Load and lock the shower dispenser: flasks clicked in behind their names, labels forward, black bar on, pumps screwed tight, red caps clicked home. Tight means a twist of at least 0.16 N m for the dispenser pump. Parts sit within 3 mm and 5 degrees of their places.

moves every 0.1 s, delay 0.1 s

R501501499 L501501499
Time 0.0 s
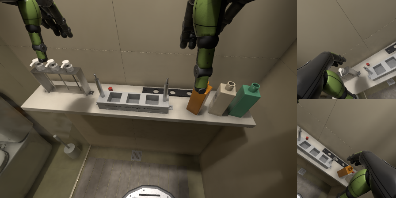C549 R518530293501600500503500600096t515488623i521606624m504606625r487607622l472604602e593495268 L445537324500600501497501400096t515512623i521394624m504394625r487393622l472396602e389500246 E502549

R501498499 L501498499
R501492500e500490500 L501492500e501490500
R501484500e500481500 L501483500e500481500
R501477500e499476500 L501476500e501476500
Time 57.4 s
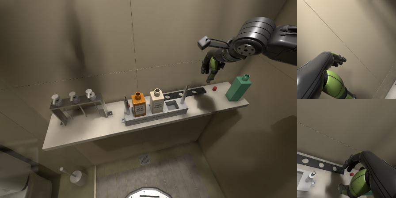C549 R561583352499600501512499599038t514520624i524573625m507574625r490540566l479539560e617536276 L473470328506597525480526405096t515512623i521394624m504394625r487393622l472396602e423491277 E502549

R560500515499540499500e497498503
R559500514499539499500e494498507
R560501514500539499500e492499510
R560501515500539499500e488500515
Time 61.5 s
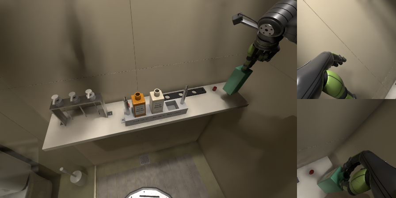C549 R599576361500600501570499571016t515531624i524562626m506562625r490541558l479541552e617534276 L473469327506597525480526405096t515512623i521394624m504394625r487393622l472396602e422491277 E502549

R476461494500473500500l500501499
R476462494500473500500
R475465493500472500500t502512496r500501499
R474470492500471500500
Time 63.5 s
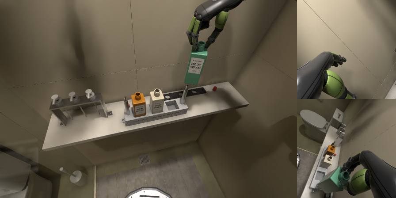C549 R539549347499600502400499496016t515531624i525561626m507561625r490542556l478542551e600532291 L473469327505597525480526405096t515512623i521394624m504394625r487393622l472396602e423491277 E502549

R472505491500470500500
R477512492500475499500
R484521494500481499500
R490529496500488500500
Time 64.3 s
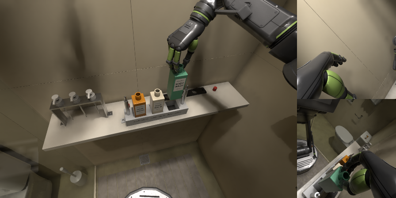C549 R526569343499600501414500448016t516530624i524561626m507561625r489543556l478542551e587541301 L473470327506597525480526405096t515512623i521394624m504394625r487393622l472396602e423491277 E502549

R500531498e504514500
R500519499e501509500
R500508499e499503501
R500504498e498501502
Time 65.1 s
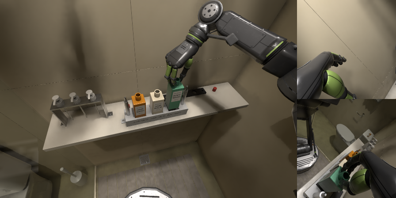C549 R526583343499600501414500448016t516530624i524561626m507561625r489543556l478542551e590549301 L473470327506597525480526405096t515512623i521394624m504394625r487393622l472396602e422492277 E502549

hold
hold
R500499498
R501499498
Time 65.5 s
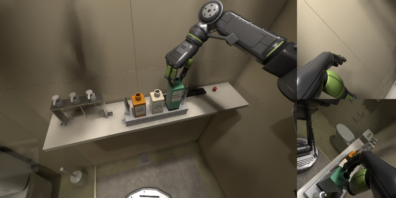C549 R526582343499600501414500448016t516530624i524561626m507561625r489543556l478542551e590549301 L473470327506597525480526405096t515512623i521394624m504394625r487393622l472396602e422492277 E502549

hold
hold
hold
hold
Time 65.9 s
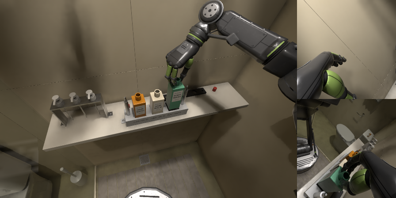C549 R527582343499600501414500448016t516530624i524561626m507561625r489543556l478542551e590549301 L473470327506597525480526405096t515512623i521394624m504394625r487393622l472396602e422492277 E502549

R500501499
R500502499
R501503499
R501504499
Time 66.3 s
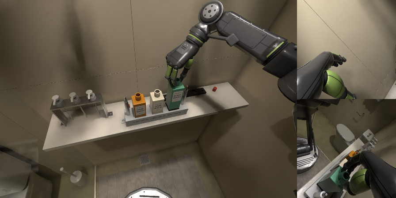C549 R527583343499600501414500448016t516530624i524561626m507561625r489543556l478542551e590550301 L473470327506597525480526405096t515512623i521394624m504394625r487393622l472396602e422492277 E502549

R501505499
R500505499
R500505498
R499504498
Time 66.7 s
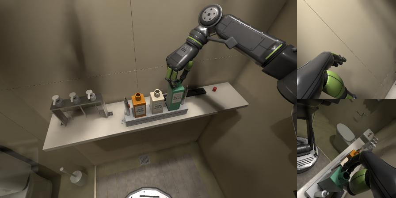C549 R527585344499600501414500448016t516530624i524561626m507561625r489543556l478542551e590551301 L473470327506597525480526405096t515512623i521394624m504394625r487393622l472396602e422492277 E502549

R500502499t500513496
hold
R500500499
hold
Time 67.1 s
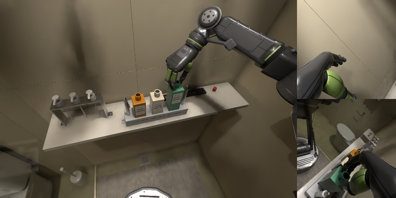C549 R527586344499600501414500448016t515530624i524561625m507561625r489543556l478542551e590551300 L473470327506597525480526405096t515512623i521394624m504394625r487393622l472396602e422492277 E502549

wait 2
R499502498
R499505498
R500510499
R500514499e499503500
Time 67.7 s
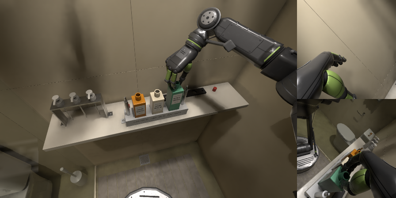C549 R527587343499600501414500448016t515530624i524561625m507561625r489543556l478542551e590552300 L473470327506597525480526405096t515512623i521394624m504394625r487393622l472396602e422492277 E502549

R500516498e500505501
R500515498e500506501
R500511499e499503501
R500510499e499504500
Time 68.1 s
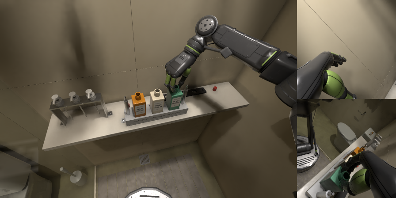C549 R527593344499600501414500448016t515530624i524561625m507561625r489543556l478542551e591554300 L473469327506597525480526405096t515512623i521394624m504394625r487393622l472396602e423491277 E502549

R500510499t502512497m500495498e499502501
R500512499
R501513499
R501513499
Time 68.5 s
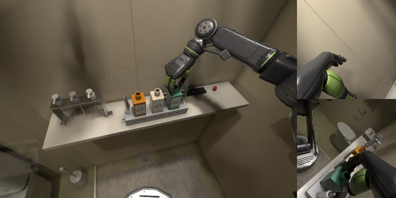C549 R527594344498600502414499448015t515530624i524560625m507560624r489543556l478542551e591554301 L473469327506597525480526405096t515512623i521394624m504394625r487393622l472396602e423491277 E502549

Rt502513497i499494499
hold
hold
hold
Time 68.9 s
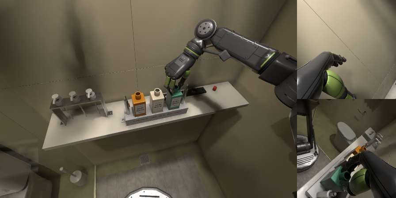C549 R527594344498600502414500448015t515529624i524560625m507560624r489543556l478542551e591554301 L473469328506597525480526405096t515512623i521394624m504394625r487393622l472396602e423491278 E502549

R501507499
R501503499
R501499499
R501496499
hold
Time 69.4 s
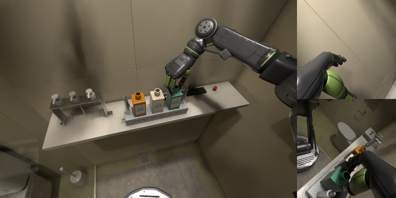C549 R527593344499600501414500448016t515530624i524561626m507560625r489543556l478542551e591554300 L473469328506597525480526405096t515512623i521394624m504394625r487393622l472396602e423491277 E502549

Rt501513496i498492497
R500498498
hold
R500499499t501509498i499494498m499495498
Rt500503499i500498499m500498499
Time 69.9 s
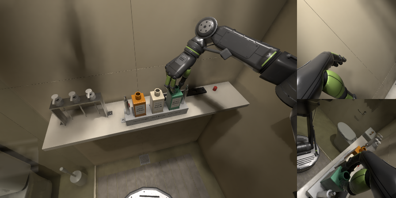C549 R527593344499600501414500448016t515530624i524561626m506561625r489543556l478542551e591554300 L473469327506597525480526405096t515512623i521394624m504394625r487393622l472396602e423491276 E502549

Rt500499500i500501500m500501500
Rt500497500i500503500m501503500
Rt500495500i500505500m500505500
Rt500490500i500512500m500512500r500498503l501498502
Rt500493500i500510500m500509500r500499503l500499503
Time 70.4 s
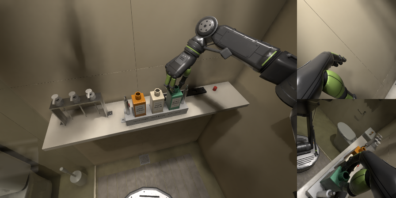C549 R527593344499600501414500448024t515526625i524566626m507565625r490543556l478542551e591553300 L473469327506597525480526405096t515512623i521394624m504394625r487393622l472396602e423491277 E502549

Rt500496500i499505500m500506500r500498507l501498506
Rr500500504
Rr500500503l500500502
Rr500500502l500500502
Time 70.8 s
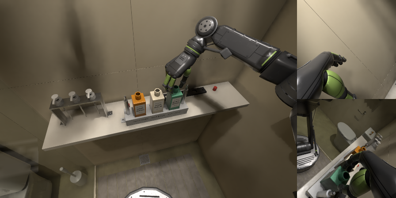C549 R527593344499600501414500448038t515520625i523573626m507573625r490541562l478540557e591553300 L473469327506597525480526405096t515512623i521394624m504394625r487393622l472396602e423491277 E502549

Rt500501500r500500502
R500502499r500500502
Rr500500502l501500501
Rl501500501
Rr500499501
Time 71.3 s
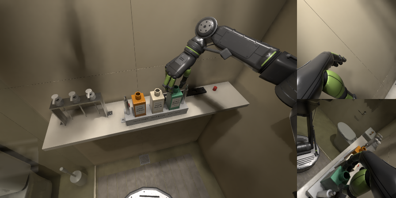C549 R527593344499600501414500448037t515521625i523573626m507573625r490541565l478539559e591554300 L473469327506597525480526405096t515512623i521394624m504394625r487393622l472396602e423491277 E502549

hold
R501498500501500501500
R505494503501502503500
R512487509502505506500
R519479516504508509500
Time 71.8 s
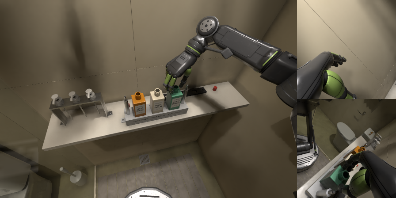C549 R528592345497600502414499449037t515521625i523573626m507573625r490540566l479539559e592554300 L473469327506597525480526405096t515512623i521394624m504394625r487393622l472396602e423491277 E502549

R527477523507512512500i500498499
R534481529509515516500
R536494530509515516500t500490500i500509500m499509500e520507487
R533508527509514514500
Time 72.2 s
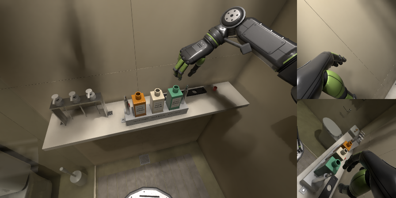C549 R538583355481597513408486463037t515521625i523573625m507573625r490540566l479539559e600554295 L473469327506597525480526405096t515512623i521394624m504394625r487393622l472396602e423491277 E502549

R526523522509511511500
R518535516507508508500
R512539511505506506500
R511541509505506505500
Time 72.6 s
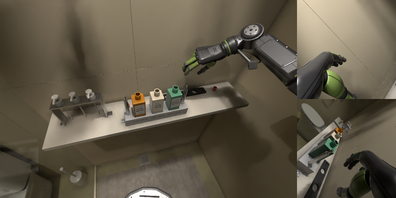C549 R549591366467590528406473476055t515511625i523582626m506582625r490540566l479539559e605562290 L473469327506597525480526405096t515512623i521394624m504394625r487393622l472396602e422491277 E502549

R511541509505506505500e501520495
R510538509505505504500
R508531507504504503500
R505523504503503502500
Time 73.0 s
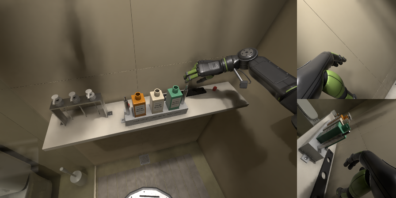C549 R554607371464586537407468482056t515511625i523582626m506582625r490540566l479539559e606572288 L473469327506597525480526405096t515512623i521394624m504394625r487393622l472396602e423491277 E502549

R503513502502502501500
R501506500
R499502499
hold
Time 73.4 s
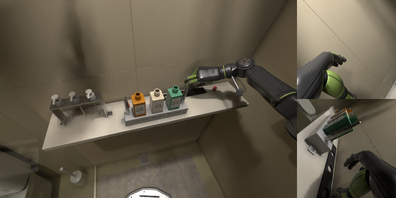C549 R556614373463584540407466484056t515511625i523582626m506582625r490540566l479539559e605576287 L473469327506597525480526405096t515512623i521394624m504394625r487393622l472396602e423491277 E502549

hold
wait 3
R499499500
hold
hold
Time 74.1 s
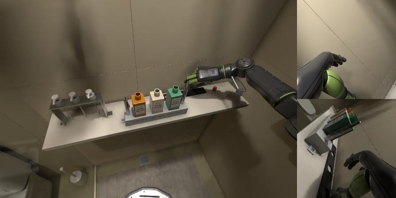C549 R556614373463584540407466484056t515511625i523582626m506582625r490540566l479539559e605576287 L473469327506597525480526405096t515512623i521394624m504394625r487393622l472396602e423491277 E502549

hold
R499505500
R498510501
R498515501
R498517502
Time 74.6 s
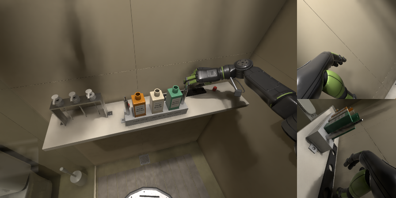C549 R556617374463584540407466484056t515511625i523582626m506582625r490540566l479539559e604577288 L473469327506597525480526405096t515512623i521394624m504394625r487393622l472396602e423491277 E502549

R498518501
R499516499
R499512499
R500508499
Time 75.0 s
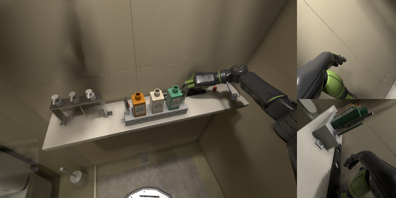C549 R555624374463584540407466484056t515511625i523582626m506582625r490540566l479539559e601580289 L473470327506597525480526405096t515512623i521394624m504394625r487393622l472396602e423491277 E502549

hold
hold
hold
R503500496
R507500492
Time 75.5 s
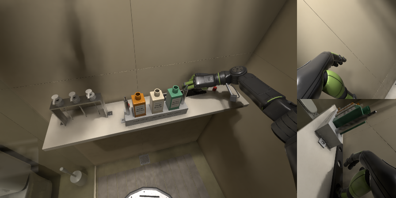C549 R556625374463584540407466484056t515511625i523582626m506582625r490540566l479539559e600581289 L473469327506597525480526405096t515512623i521394624m504394625r487393622l472396602e423491277 E502549

R515500485e517496487
R521501479
R526501476t501499500
R525500475
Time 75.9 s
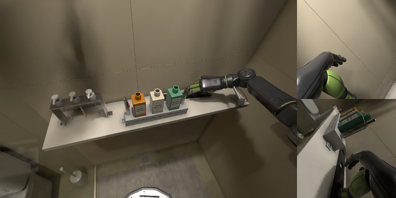C549 R563625368463584541407467484055t514512624i523582626m506582625r490540566l479539559e607580283 L473469327506597525480526405096t515512623i521394624m504394625r487393622l472396602e423491277 E502549

R520495480t502499500
R513490487
R505488494t501499500
R500490498
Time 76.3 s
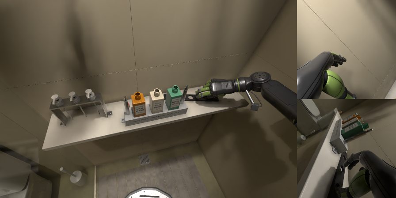C549 R571622361463584541407467485056t516511625i523582626m506582625r490540566l479539559e614579276 L473469327505597525480526405096t515512623i521394624m504394625r487393622l472396602e422491277 E502549

R498495499t499500500
hold
R500500499
hold
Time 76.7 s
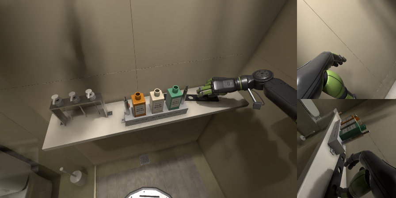C549 R570620361463584540407466484056t515511624i523582626m506582625r490540566l479539559e615578275 L473469328506597525480526405096t515512623i521394624m504394625r487393622l472396602e423491277 E502549

R499500499500501500500
R496500500499505499500
R494499500497512498500
R490498501493522496500e514486486
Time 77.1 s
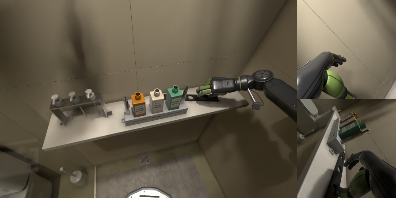C549 R570620361466585541406467490056t515511624i523582626m506582625r490540566l479539559e616578274 L473469327505597525480526405096t515512623i521394624m504394625r487393622l472396602e423491277 E502549

R488498502491530494500e515478488
R488497502491530495500e511477493
R489497501492527497500e507476498
R490498502493524499500
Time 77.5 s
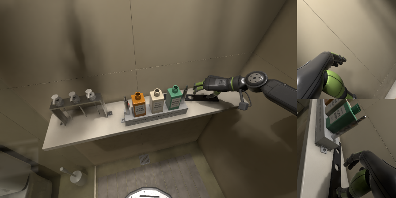C549 R567619362488592538409475532056t515511624i523582626m506582625r490540566l479539559e621570270 L473469327506597525480526405096t515512623i521394624m504394625r487393622l472396602e422491277 E502549

R490498503493523499500
R491499502492523500500
R491498502493523501500
R491499502493523501500e494501509
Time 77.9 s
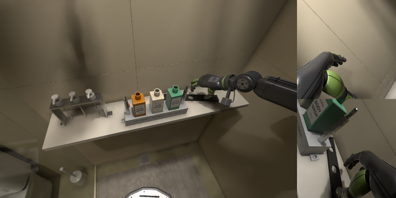C549 R563619363500596529425481563056t515511624i523582626m506582625r490540566l479539559e622562272 L473469328506597525480526405096t515512623i521394624m504394625r487393622l472396602e423491277 E502549

R490498503491528502500e491516510
R489498504489535503500
R489497506489539505500
R489497506490539507500
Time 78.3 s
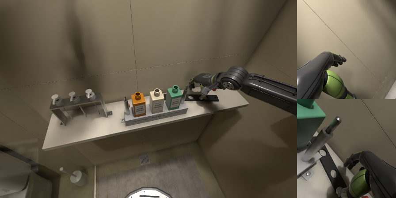C549 R559618364506599514459490591056t515511624i523582626m506582625r490540566l479539559e618565277 L473469327505597525480526405096t515512623i521394624m504394625r487393622l472396602e423491277 E502549

R491498504492532506500
R493499501495522505500
R496500500497512503500
R499502499
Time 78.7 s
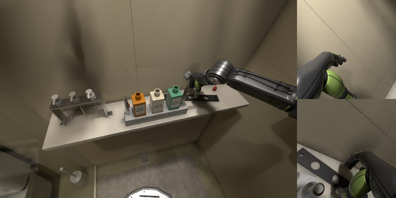C549 R556617365500600502500498600056t515511624i523582626m506582625r490540566l479539559e611567284 L473470327506597525480526405096t515512623i521394624m504394625r487393622l472396602e423491277 E502549

R500502499
hold
hold
R499502499
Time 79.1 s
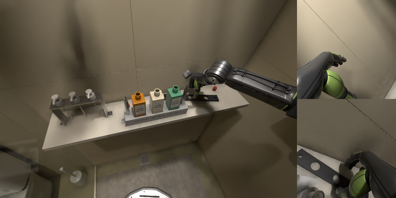C549 R556618365499600501501499600056t515511624i523582626m506582625r490540566l479539559e610567285 L473469327506597525480526405096t515512623i521394624m504394625r487393622l472396602e423491277 E502549

R500507499
R500514499
R500519498501500499500
R499520499
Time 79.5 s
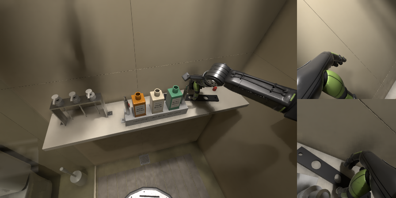C549 R556622365500600501501499600056t515511624i523582626m506582625r490540566l479539559e610569285 L473469327506597525480526405096t515512623i521394624m504394625r487393622l472396602e423491277 E502549

R499516499
R500510499
R500505499
hold
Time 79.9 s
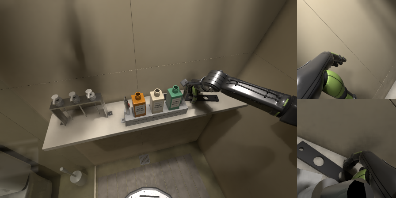C549 R556628365500600501501499600056t515511624i523582626m506582625r490540566l479539559e610572284 L473469327506597525480526405096t515512623i521394624m504394625r487393622l472396602e423491277 E502549

R499500499
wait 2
R499503499
R499505499
hold
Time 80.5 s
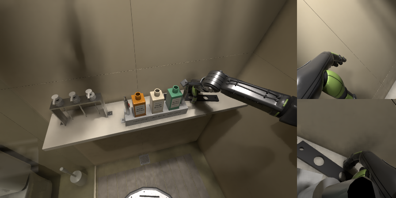C549 R556628365500600502501498600056t515511624i523582626m506582625r490540566l479539559e609572284 L473469327506597525480526405096t515512623i521394624m504394625r487393622l472396602e423491277 E502549

R500500499
hold
hold
hold
